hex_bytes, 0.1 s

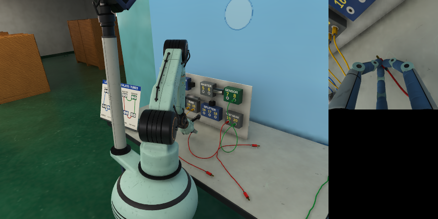R 121 683 1161, 35 69 63, -7 69 -72, 5, tips 0 -11 146, 8 2 143, -12 0 144. Base. Camera 738, -3 41 91, 100 7 0

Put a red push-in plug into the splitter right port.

88D7767BD7E186688BF69800800800800800800800800800800800800
